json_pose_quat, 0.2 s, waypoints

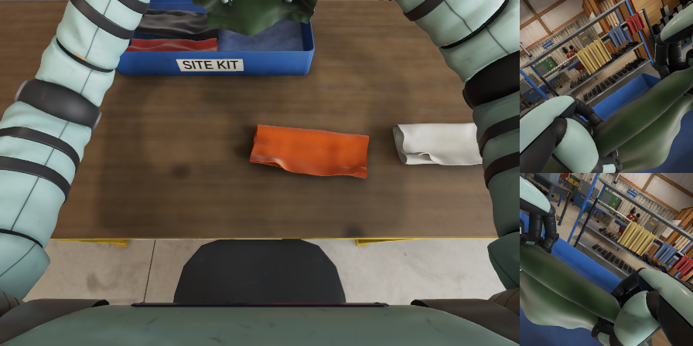R 652 -47 156, 16 28 -95, 99 -1 16, 0, tips 14 32 90, 15 48 91, 5 38 53. L 650 57 157, 18 -26 -95, -98 -2 -18, 3, tips 13 -27 92, 15 -48 91, 6 -38 50. Base. Head 0 55. Camera 180 0 393, 37 0 -93, 0 -100 0
{"right": {"position": [0.652, -0.047, 0.156], "rotation": [0.040, -0.693, -0.703, -0.156], "gripper": 0.000, "thumb": [0.014, 0.032, 0.090], "index": [0.015, 0.048, 0.091], "middle": [0.005, 0.038, 0.053]}, "left": {"position": [0.650, 0.057, 0.157], "rotation": [0.029, 0.696, -0.700, 0.158], "gripper": 0.003, "thumb": [0.013, -0.027, 0.092], "index": [0.015, -0.048, 0.091], "middle": [0.006, -0.038, 0.050]}, "base": [0.000, 0.000, 0.000], "head": [0.000, 0.959]}

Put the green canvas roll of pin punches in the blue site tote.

{"right": {"position": [0.670, -0.046, 0.153], "rotation": [0.040, -0.692, -0.704, -0.156], "thumb": [0.017, 0.046, 0.081], "index": [0.018, 0.035, 0.083], "middle": [0.006, 0.038, 0.054]}, "left": {"position": [0.668, 0.058, 0.156], "rotation": [0.030, 0.696, -0.699, 0.160], "gripper": 0.001, "thumb": [0.017, -0.047, 0.080], "index": [0.018, -0.036, 0.083], "middle": [0.006, -0.038, 0.052]}}
